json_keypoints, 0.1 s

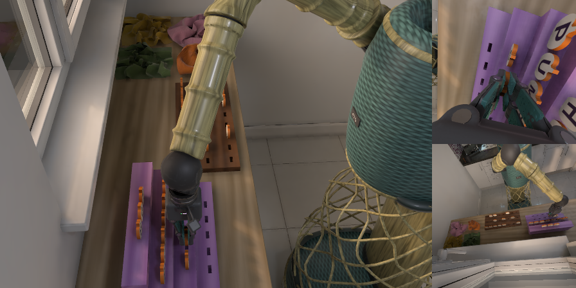R 676 235 113, 0 -1 -100, 100 -3 0, 7. Camera 669 877 1026, -7 -72 -69, -100 9 1
{"arm": {"points": [676.2, 236.9, 232.6, 662.1, 235.8, 112.6, 689.4, 235.0, 112.5]}}

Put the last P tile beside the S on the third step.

{"arm": {"points": [677.1, 235.5, 229.0, 666.9, 234.8, 109.0, 687.3, 234.2, 109.0]}}
